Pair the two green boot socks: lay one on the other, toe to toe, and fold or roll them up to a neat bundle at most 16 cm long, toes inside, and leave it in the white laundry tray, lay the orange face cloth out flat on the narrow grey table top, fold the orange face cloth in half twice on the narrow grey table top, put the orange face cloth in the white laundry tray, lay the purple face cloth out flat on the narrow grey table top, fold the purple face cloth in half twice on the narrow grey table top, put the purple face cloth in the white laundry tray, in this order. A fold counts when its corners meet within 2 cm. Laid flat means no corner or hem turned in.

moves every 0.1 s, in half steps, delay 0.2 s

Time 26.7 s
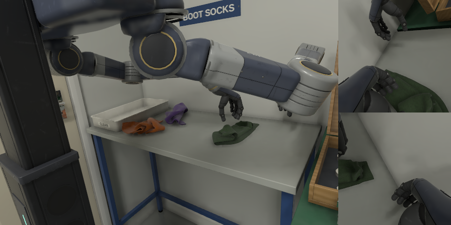C517 R604570456500600500510500600052t515514625i521580625m504580625r487580621l472582609e567526362 L552573462498600500404498473044t515483625i521424626m504423626r488423622l473421609e455522488

R445510555500532500500 L413482553499548502500
R439514561501542498500 L417490551499544502500e416504522
R436518566501548498500 L423496548497542501500
R436520566500550500500 L428500544499538502500
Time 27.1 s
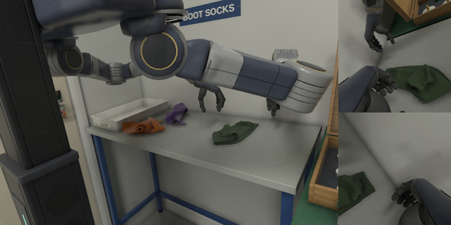C517 R594572466500600500529500596052t515513625i521580625m504580625r487580621l472582609e567526366 L535566473500600501400500508044t515483625i521424626m504423626r488423622l473421609e434523498

R445518555500542500500 L441502536499530502500
R459512540501530498500 L458502525499522502500
R478504519502518501500 L478500512500512500500
R493500503 L493500503500504500500
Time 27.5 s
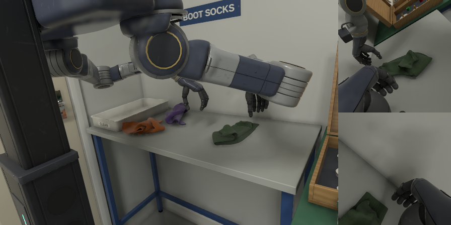C517 R581577480500600500560500580052t515513625i521580625m504580625r487580621l472582609e564527379 L520566483500600500406500535044t515483625i521424626m504423626r488423622l473421609e420526499

hold
hold
hold
hold
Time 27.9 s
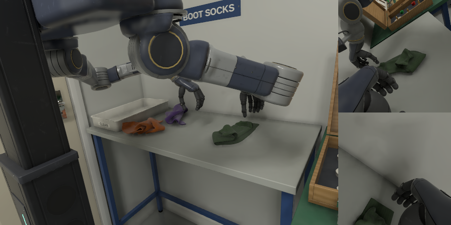C517 R578578483500600500566500575052t515513625i521580625m504580625r487580621l472582609e563528383 L517566485500600500409500541044t515483625i521424626m504423626r488423622l473421609e418527499

R491518499t500503500i500499500r500499500l500498500e498502503
R485538497t500509499i500496500m500498500
R487542498t500503500i500498500m500499500l500499500
R491540499t500498500m500499500
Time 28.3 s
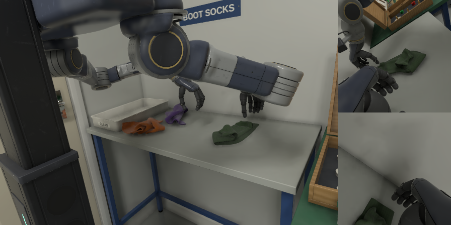C517 R578579483500600500566500575051t515514625i521580625m504580625r487580621l472582609e563528383 L517566485500600500409500541044t515483625i521424626m504423626r488423622l473421609e418527499

R496536499
R497532498
R499518497
hold
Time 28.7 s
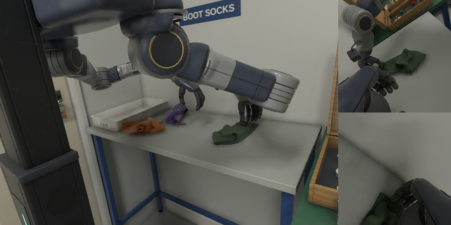C517 R576589483499600500566500575048t515516624i521578625m504579625r487580621l472581609e561532383 L517566485500600500409500541044t515483625i521424626m504423626r488423622l473421609e418527499

hold
Rt499500500
Rt499504500i500496500m500496500r500496500l500495500
R496504495t500505500i500495500m500495500r500495500
R494504494i500495500r500495500l500495500
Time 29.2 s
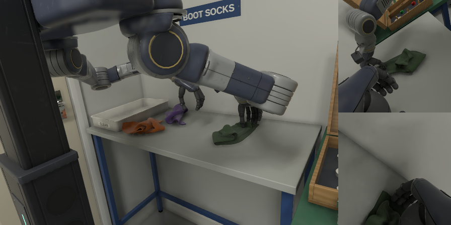C517 R576590483499600500566500575048t515515624i521578625m504579625r487580621l472581609e560533383 L517566485500600500409500541044t515483625i521424626m504423626r488423622l473421609e418527499

R497504493t500504500i500495500m500495500r500495500l500495500
R497504493t500504500i500495500m500496500r500495500l500495500
R495504492t500504500i500495500m500496500r500495500l500495500
R495504492t500504500i500495500m500496500r500496500l500495500
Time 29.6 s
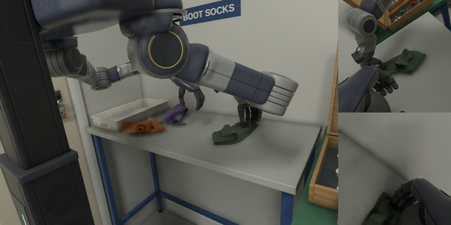C517 R575590482499600500566500575039t515518624i521572625m504573625r487573621l472574609e560534383 L517566485500600500409500541044t515483625i521424626m504423626r488423622l473421609e418527499

R495504492t500504500i500495500m500496500r500496500l500495500
R494504494t500504500i500495500m500496500r500496500l500495500
R494504494t500504500i500495500m500496500r500496500l500495500e503496499
R495504492t500504500i500494500m500496500r500496500l500495500
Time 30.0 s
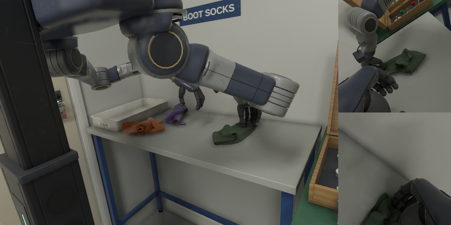C517 R575590481499600500566500575029t515523624i521566626m504568625r487568621l472568609e561534382 L517566485500600500409500541044t515483625i521424626m504423626r488423622l473421609e418527499

R495504492t500504500i500494500m500496500r500496500l500495500
R495504492t500504500i500494499m500495500r500496500l501495500
R495504492t500504500i500494499m500495500r500495500l501495500
R495504492t500504500i500494500m500495500r500495500l500495500
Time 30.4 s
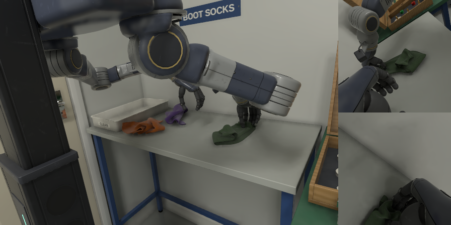C517 R574590480500600500566500575019t515527624i521560626m504563625r487562621l472561609e561533381 L517566485500600500409500541044t515483625i521424626m504423626r488423622l473421609e418527499

R495504492t500504500m500495500r500495500l500495500
Rt500504500i500494500m500495500r500495500l500495500
R496504495t500504500i500493499m500495500r500495500l500495500
Rt500505500i500493498m500494500r500495500l500496500
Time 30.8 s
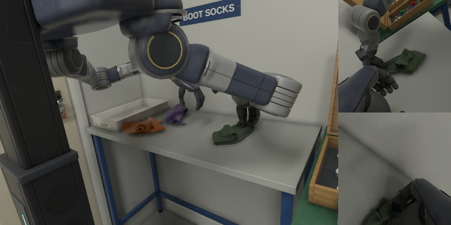C517 R573590480500600500566500575009t515532624i521554626m504557625r487556622l472555609e561534380 L517566485500600500409500541044t515483625i521424626m504423626r488423622l473421609e418527499

Rt500506500m500494499r500495500
R498504496t500502499i499498499m500493499r500495500
R494492491t501509498i499494498m500496498
R490476486t502517495i499490496m501495497
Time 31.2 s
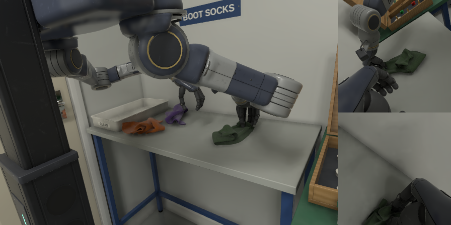C517 R573590479500600501566500575004t514532625i522550626m504553627r487550622l472550609e561534380 L517566485500600500409500541044t515483625i521424626m504423626r488423622l473421609e418527499

R489460483t503525492i499488495m501494496
R487454484t503525491i498487494
R485460486
R489468488
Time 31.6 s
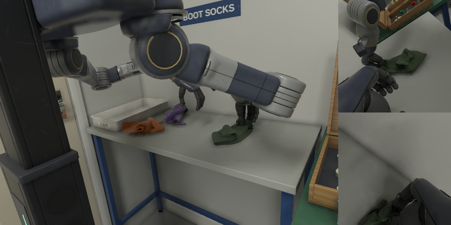C517 R571586477500600500566500575003t515533625i523550626m504552626r487547622l472549609e562533378 L517566485500600500409500541044t515483625i521424626m504423626r488423622l473421609e418527499

R494482494e507484500
R498494496e503490502
hold
hold
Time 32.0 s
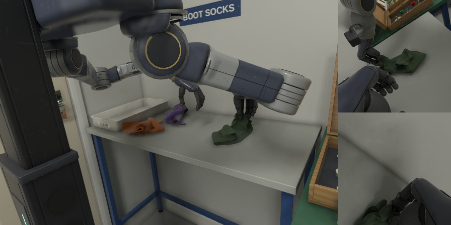C517 R569579475500600500566500575002t515534625i522551626m504552626r487547622l472549609e564530376 L517566485500600500409500541044t515483625i521424626m504423626r488423622l473421609e418527499

hold
hold
hold
hold
R498498499
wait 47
R483484486505504492500
R465468470513510484500
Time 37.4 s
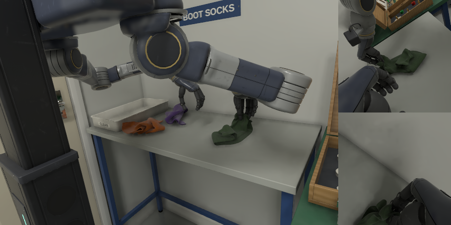C517 R569579475500600500566500575002t515534625i522551626m504552626r487547622l472549609e564530376 L517566485500600500409500541044t515483625i521424626m504423626r488423622l473421609e418527499

R449464457516514479500i498485494
R442466450517518478500e494520477
R437482447521520475500e488528482
R437500447523522472500i494488495e479540491
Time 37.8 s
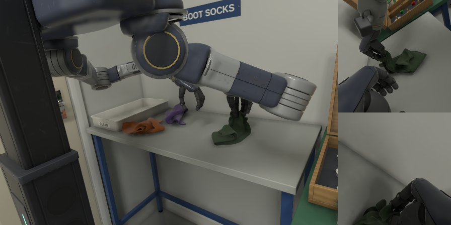C517 R562573468512599509571485569002t515534625i525550626m504552626r487547622l472549609e563533371 L517566485500600500409500541044t515483625i521424626m504423626r488423622l473421609e418527499

R440514449523520472500e474546500
R446524455521518475500e472542506
R459534468514512483500t506523492i500487495
R473540480507506490500
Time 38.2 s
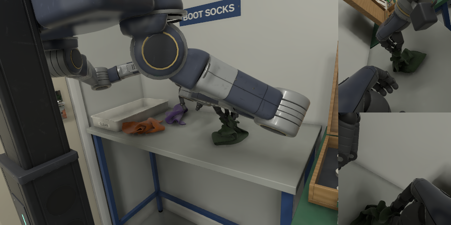C517 R550573457534591523575459552001t511535624i518549625m504553627r487547622l472549609e559541368 L517566485500600500409500541044t515483625i521424626m504423626r488423622l473421609e418527499

R484544487503504495500
R489540491502504497500
R494524494
hold
